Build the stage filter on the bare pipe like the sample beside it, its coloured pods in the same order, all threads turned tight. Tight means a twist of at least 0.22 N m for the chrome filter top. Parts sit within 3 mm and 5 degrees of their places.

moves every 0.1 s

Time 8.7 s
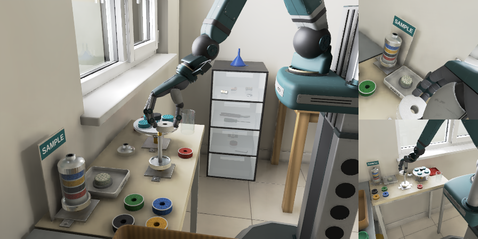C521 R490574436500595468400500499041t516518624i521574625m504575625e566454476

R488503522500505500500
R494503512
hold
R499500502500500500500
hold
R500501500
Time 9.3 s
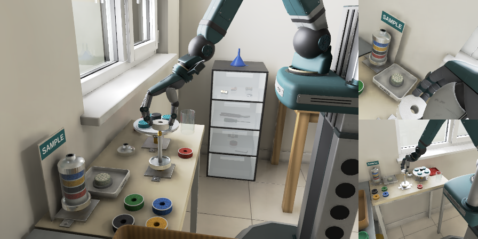C521 R487575440499595468400500502041t516518624i521574625m504575625e565455478

R499506500
R498511500
R498516500
R499519500t500514498i500492499
R500527500
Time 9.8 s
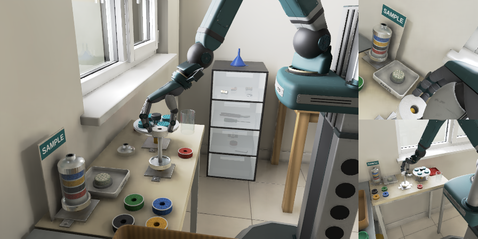C521 R487581440499595468400500502041t516518624i521574625m504575625e560458477

R500534500
R499538501
R500536501t499510498i500493499m500496499
R500529501t500504500i500498500m500499500
R500520501t500499500i500501500m500501500
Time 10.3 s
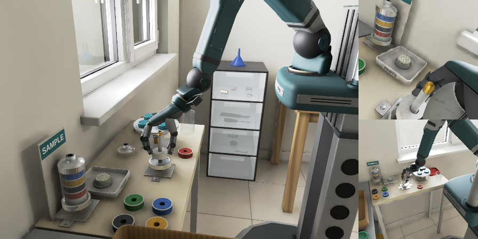C521 R487599439499595468400500502042t515517624i521574626m504575626e550470472

R500510501t500497500i500503500m500503500
Rt500496500i500505500m500505500
Rt500494500i500508500m500507500
R500500500t500496500i500506500m500505500
Ri500503500
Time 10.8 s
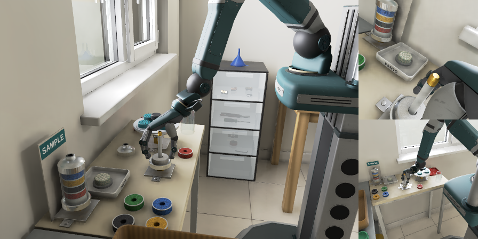C521 R486601440499595468400500502056t515511625i521582626m504582626e548472472

R500499501
R502494505500501500500
R504488510501500500500
R508483517504498501500
R513482523507495501500
